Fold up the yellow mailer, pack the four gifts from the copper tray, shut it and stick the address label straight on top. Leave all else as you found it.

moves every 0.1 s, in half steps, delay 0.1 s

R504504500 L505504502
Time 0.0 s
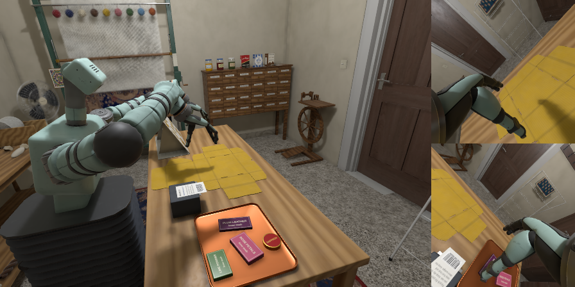C523 R485572426501600499597500525080t513490603i518589604m503590605e457541349 L474579508500600501403500474081t513510603i518411604m503410605e414560560

R503506501
R500506504501500504500
R493508509506500509500
R486514514510498515500e482488481
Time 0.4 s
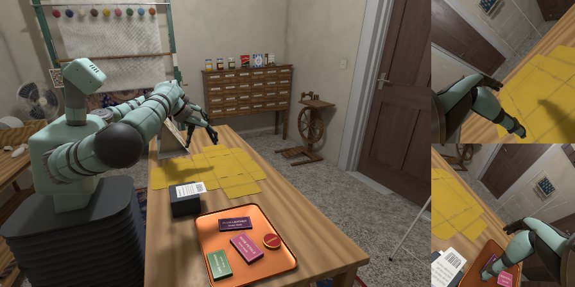C523 R484573426499600500597501525080t513490603i518589604m503590605e457541348 L474580508500600501403500474081t513510603i518411604m503410605e413560560

R478518520513498521500e482486481
R469520524517498526500e484492481 L504502500
R461520527522500532500e484498476
R454518531525502542500e484498476
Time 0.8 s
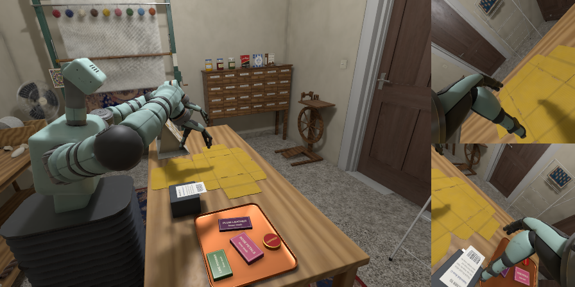C523 R477577431483598511595514527080t513490603i518589604m503590605e457542348 L474580508500600501403500474081t513510603i518411604m503410605e413560560

R446514537528504549500e484494481
R440508539533508554500e483498479
R436496543536512561500e483502474
R434484546538518569500e483504474
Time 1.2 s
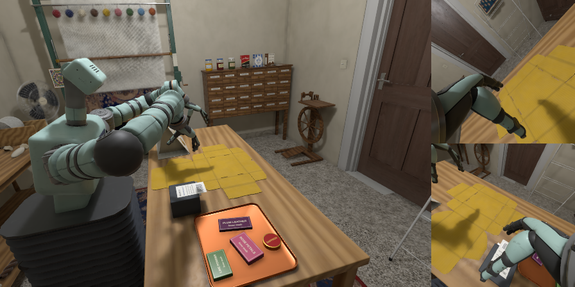C523 R463579439450580534586541529080t513490603i518589604m503590605e457544346 L474580508500600501403500474081t513510603i518411604m503410605e413560560

R438472544540522577500e481502473
R444464544538526584500e482506471
R456458541536532589500e479504470
R475458538535540596500e478508466
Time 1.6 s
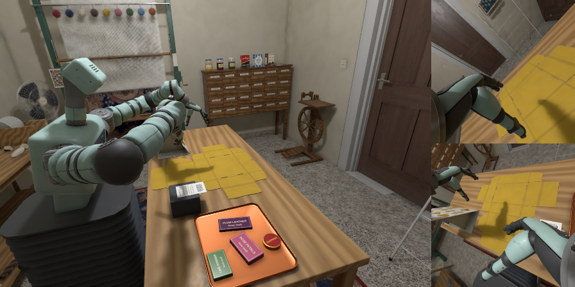C523 R448571450427528562557575533080t513490603i518589604m503590605e457548344 L474580508500600501403500474081t513510603i518411604m503410605e413560560

R501460534532550601500e475508465
R534462530527558605500e476502467 Le481472507
R569460522524564607500e477502470
R607454513524572607500e478500472
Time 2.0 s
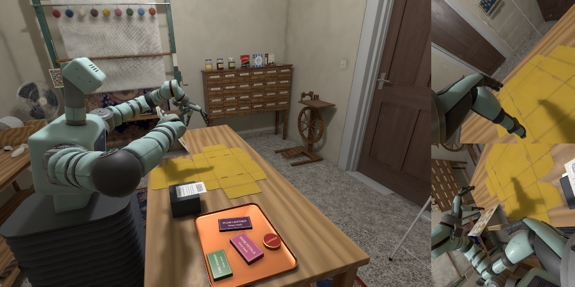C523 R451559458462464585505591541080t513490603i518589604m503590605e456553341 L474580508500600501403500474081t513510603i518411604m503410605e413560560

R637444498526574608500
R653446479531574608500
R653460462531574608500e482494477
R641482448532570610500
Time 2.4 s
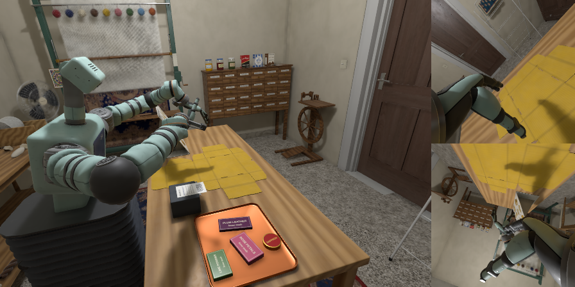C523 R483547455548449572467565568080t513490603i518589604m503590605e456556340 L474580508500600501403500474081t513510603i518411604m503410605e413560560

R621508436530564611500e481496480
R595520431530560606500e480496478
R565538431527556604500e482502477
R540550434523550601500e481496480
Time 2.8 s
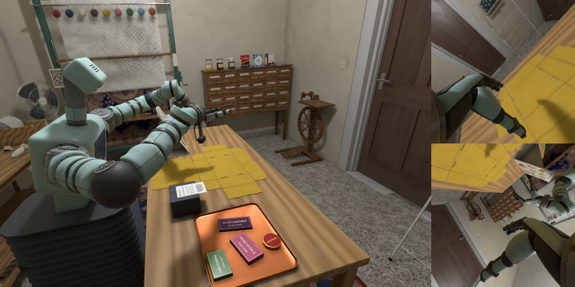C523 R508551439596502529471518594080t513490603i518589604m503590605e456557339 L474580508500600501403500474081t513510603i518411604m503410605e413560560

R520552442520544598500e479494476
R497546450517538590500e478490477
R478544455512532584500e478492477
R465532462510526578500e474484474
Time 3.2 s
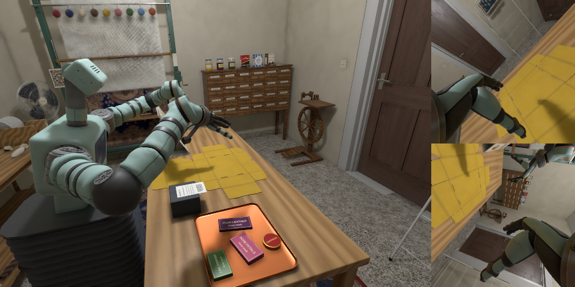C523 R508564425577564505500491600080t513490603i518589604m503590605e456561338 L474580508500600501403500474081t513510603i518411604m503410605e414561560

R459526467507522571500e478486479
R456518472504518563500e478486479
R459510478501512556500e478484477
R461502479500508548500e474480474
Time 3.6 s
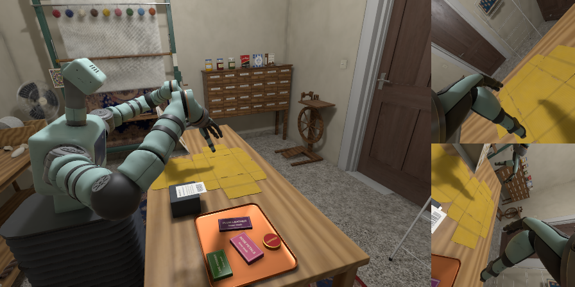C523 R496570418536593501520492598080t513490603i518589604m503590605e455563337 L474580508500600501403500474081t513510603i518411604m503410605e413560560

R465498482501506540500e474482474
R471496486500504532500e474482474
R476498488500502526500e478484479
R484496492499502520500e478484477
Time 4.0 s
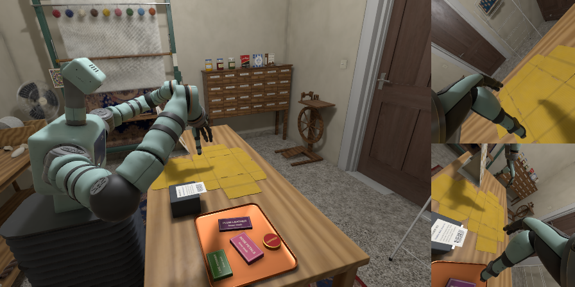C523 R487570414508600500526498597080t513490603i518589604m503590605e455564337 L474580508500600501403500474081t513510603i518411604m503410605e413560560

R494498496501502513500e478482479
R500496500500500506500
hold
hold
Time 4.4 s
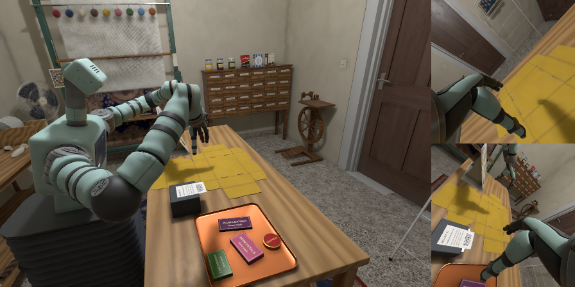C523 R484570413500600500526500596080t513490603i518589604m503590605e455564337 L474580508500600501403500474081t513510603i518411604m503410605e413560560

hold
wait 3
R507500501
R510500503
R508500503
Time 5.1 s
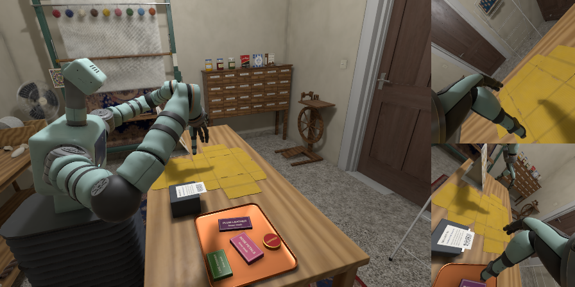C523 R484570413500600500526500596080t513490603i518589604m503590605e455564337 L474580508500600501403500474081t513510603i518411604m503410605e413560560

hold
hold
R503494501 L505496502e474460510
R503478501e465450471 L503480501e464426508
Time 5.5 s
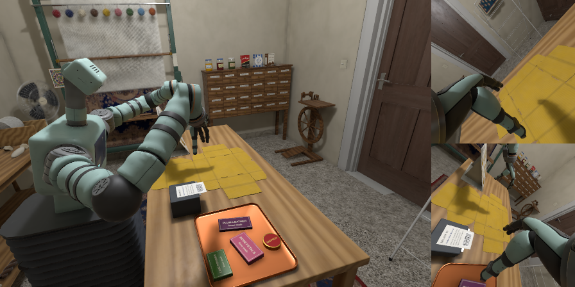C523 R485570413500600500526500596080t513490603i518589604m503590605e455564337 L474580508500600501403500474081t513510603i518411604m503410605e413560560

R500460500501500497500e458428472 L500460500499500498500e457402505
R500450500e459424473 L500452500e455398501
R504452500e462426476 L503452501e458406498
R510462503e462430476 L508462503e465416499
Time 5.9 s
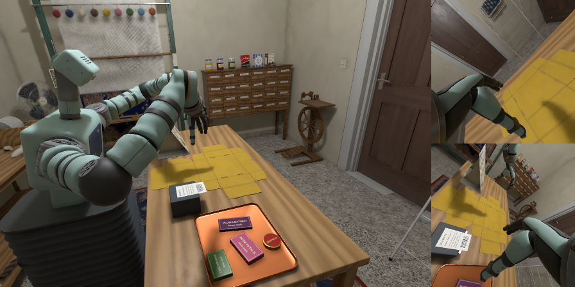C523 R484560413501600500526500596080t513490603i518589604m503590605e453554337 L473570508501600501403501474081t513510603i518411604m503410605e409546559

R512474504501500502500e464440476 L512478502e466428501
R512492504e468458474 L512496502499500503500e469446504
R510502503 L510504503e474462506
R508504503 Le477476512
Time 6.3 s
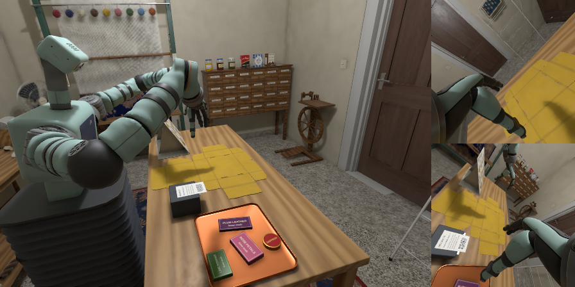C523 R484556413500600500526500596080t513490603i518589604m503590605e451545337 L474566508499600501403500474081t513510603i518411604m503410605e407535557

hold
hold
hold
B499502500
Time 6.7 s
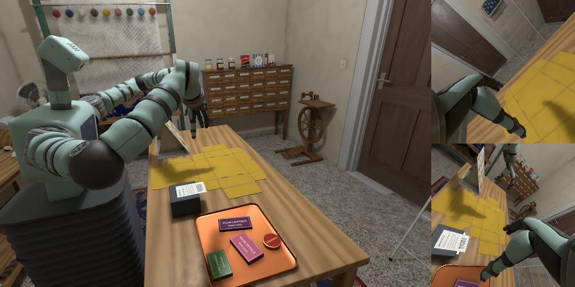C523 R485556413500600500526500596080t513490603i518589604m503590605e451545337 L474566508499600501403500474081t513510603i518411604m503410605e407535557

B498506499
B497511497
B496516496
B494521495
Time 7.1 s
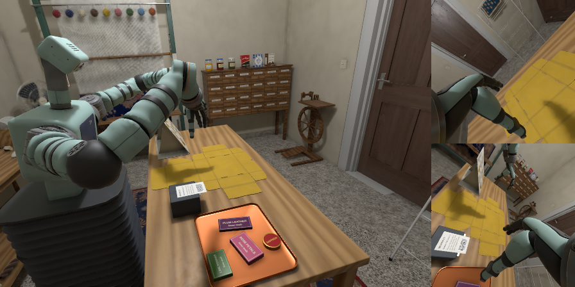C523 R483556415500600500527500596080t513490603i518589604m503590605e449545339 L473566510499600501403500475081t513510603i518411604m503410605e406535559

B492526494
B491530493
B490535492
B488539491
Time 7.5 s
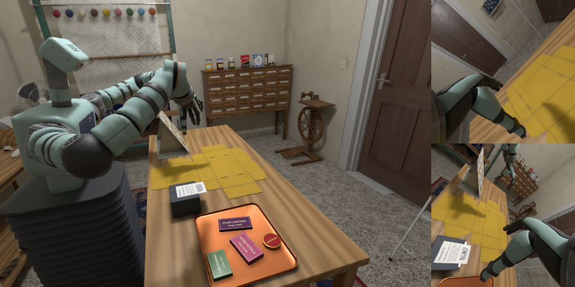C523 R476556423500600500529500596080t513490603i518589604m503590605e441545348 L467566519500600501403500477081t513510603i518411604m503410605e402535568

B487543490
R508498514 L508506514 B487547489
B486551488
B485554487
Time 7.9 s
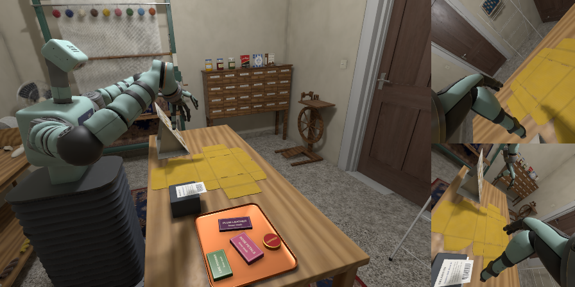C523 R465556438500600500532500595080t513490603i518589604m503590605e429545363 L460567534499600501402499479081t513510603i518411604m503410605e396535584

B484557487
B482560486
B482562485
B482564485
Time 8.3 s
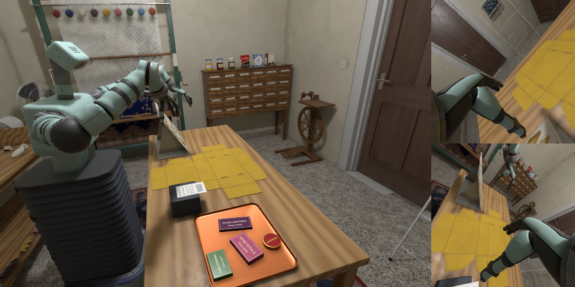C523 R451556456500600500536500593080t513490603i518589604m503590605e412545382 L450566551500600501401500484081t513510603i518411604m503410605e389535604

B481566485
B481568485
B480570484
B480570483
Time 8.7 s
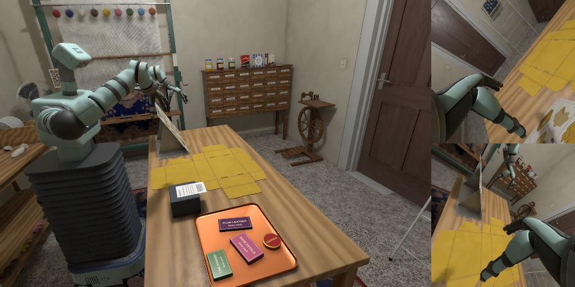C523 R437556479500600500540500592080t513490603i518589604m503590605e394545406 L440566574500600501401500488081t513510603i518411604m503410605e382535629

B480570483
B480571484
R515504494501500502500 B480570484
B481569484
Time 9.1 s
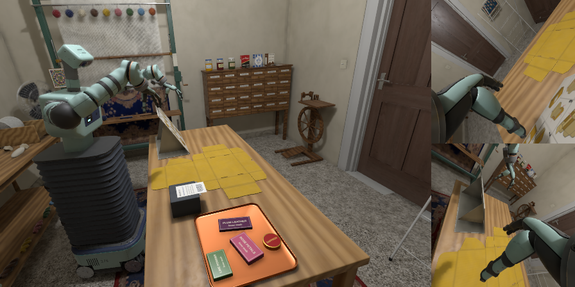C523 R422556503500600500545500589080t513490603i518589604m503590605e376545432 L431566598500600501400500494081t513510603i518411604m503410605e375535656

B481568484
B481567484
B481565485
B482563486
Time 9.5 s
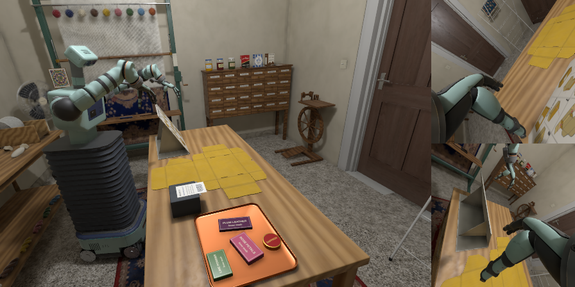C523 R410556527500600500549500587080t513490603i518589604m503590605e360545459 L423566622500600501400500499081t513510603i518411604m503410605e370535682

B483560486
B484558486
B484555487
B485552488
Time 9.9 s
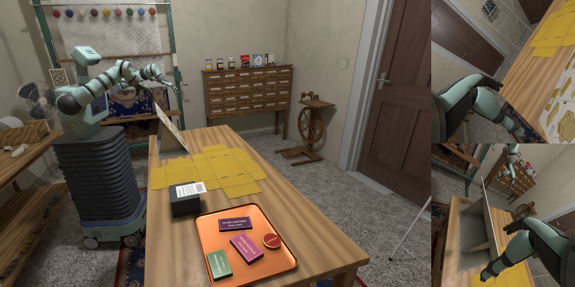C523 R400556548500600500553500585080t513490603i518589604m503590605e347545483 L417566643500600501400500503081t513510603i518411604m503410605e367535706

B486548489
R506500498 B487544490
B488540491
B490537491
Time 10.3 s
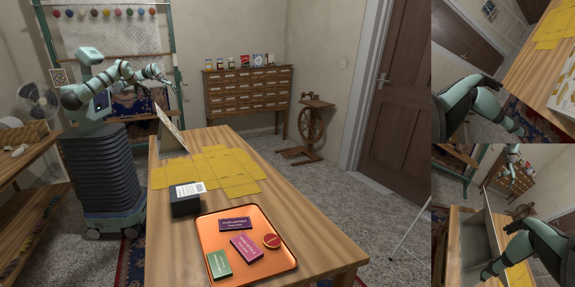C523 R393556566500600500556500583080t513490603i518589604m503590605e337545503 L413566660500600501400500506081t513510603i518411604m503410605e365535725

B491532492
B492527494
B493523495
B495518496
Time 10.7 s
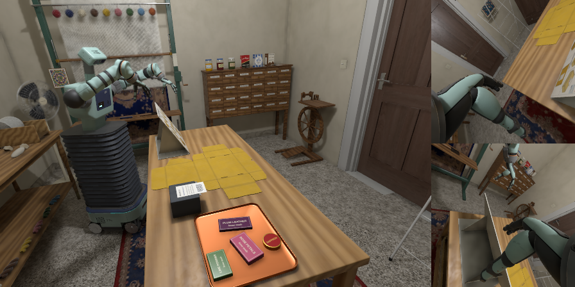C523 R388556578500600500558500582080t513490603i518589604m503590605e331545516 L411566671500600501400500508081t513510603i518411604m503410605e364535738

B496513497
B498508498
hold
hold
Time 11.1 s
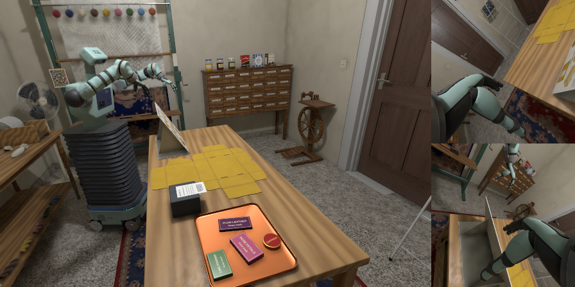C523 R387556582500600499558500581080t513490603i518589604m503590605e329545522 L410566675500600501400500509081t513510603i518411604m503410605e364535743

hold
hold
hold
hold
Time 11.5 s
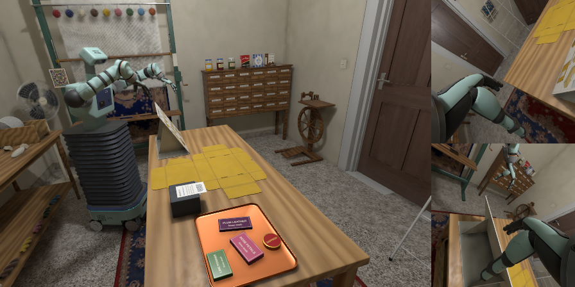C523 R387556581500600500558500581080t513490603i518589604m503590605e329545522 L410566674500600501400500509081t513510603i518411604m503410605e364535743

hold
hold
hold
R504504500500500500500 L504504500 B500502498
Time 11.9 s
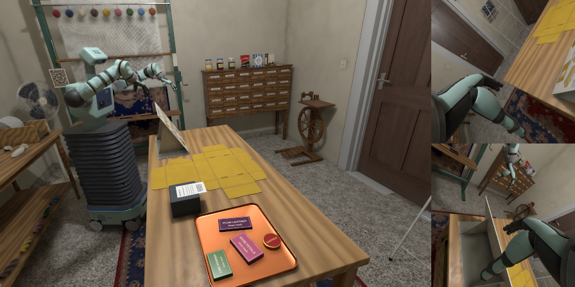C523 R387556581500600500558500581080t513490603i518589604m503590605e329545522 L410566674500600501400500509081t513510603i518411604m503410605e364535743

B501507493
B503515485
B505523478
B507530470
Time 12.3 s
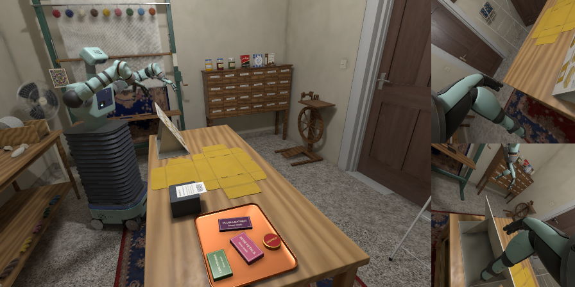C523 R385557581500600500561500579080t513490603i518589604m503590605e327545524 L411566673500600501401500513081t513510603i518411604m503410605e367535745

B509537463
B510543457
B511549451
B516555443
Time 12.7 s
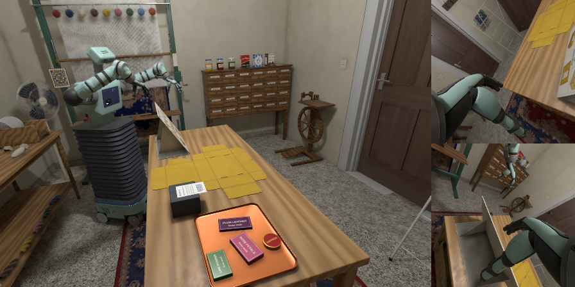C523 R384557585499600500569500572080t513490603i518589604m503590605e319545535 L421566674500600502403499524081t513510603i518411604m503410605e381535750

B518559439
B515562439
B515565436
B516566434
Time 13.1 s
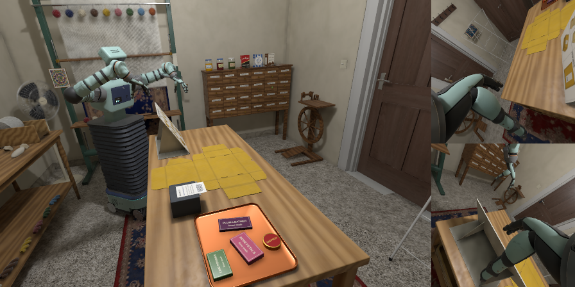C523 R381556594500600499582501557080t513490603i518589604m503590605e308544554 L434566674500600501409500542081t513510603i518411604m503410605e407535758

B517567433
B517566433
B517566433
B518567435
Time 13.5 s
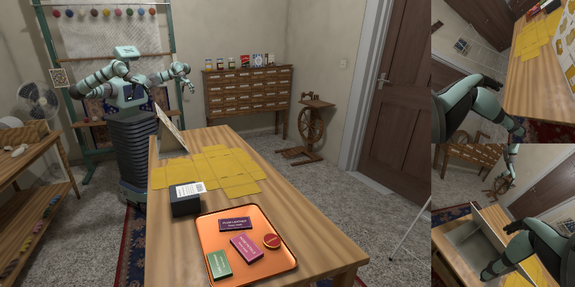C523 R381556601499600500592501539080t513490603i518589604m503590605e297544577 L449567668499600501420499560081t513510603i518411604m503410605e439534756

R477500490 B516563437
B513558441
B512553445
B511548450
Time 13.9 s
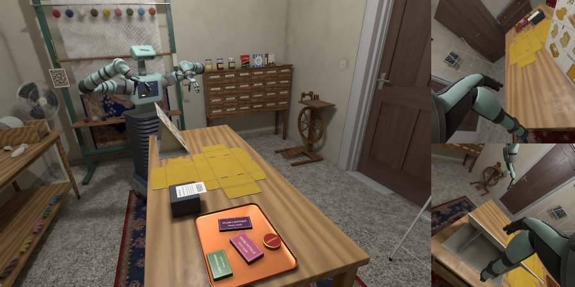C523 R378555610500600499598500521080t513490603i518589604m503590605e290545602 L458565663501600500433500574081t513510603i518411604m503410605e467533744

B510543456
B508538462
B506532469
B505524476
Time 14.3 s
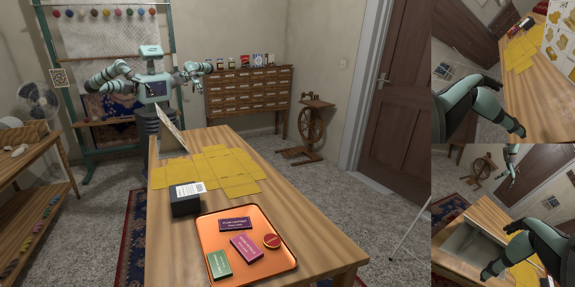C523 R379556613500600500600500508080t513490603i518589604m503590605e291545620 L465566655500600501443500582081t513510603i518411604m503410605e485533735

B504516484
B502508491
B500504497
B500505497
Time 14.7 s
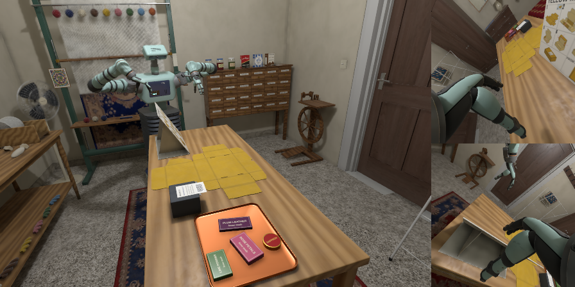C523 R380556614500600500600500503080t513490603i518589604m503590605e291545627 L467566653500600501447499585081t513510603i518411604m503410605e492533730

B501509494
B501515491
B501520488
B501525484
